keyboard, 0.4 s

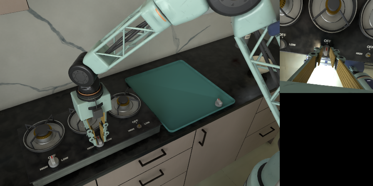R -174 765 619, 0 100 0, 87 0 50, 28. Camera 1737, 0 65 76, 100 1 0

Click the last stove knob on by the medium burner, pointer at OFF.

> d11 r29 w10
